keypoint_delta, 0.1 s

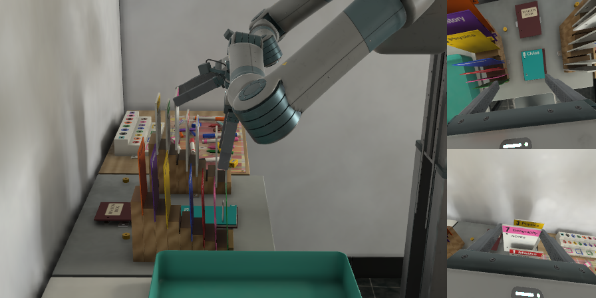R -113 478 1731, -88 47 -1, 0 1 100, 104. L 6 558 1496, -18 98 0, 2 0 100, 128. Base. Camera 760, 0 34 94, 100 -1 0

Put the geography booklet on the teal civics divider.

R500499434501503510501501494 L530506445460489504462489495 B500500500
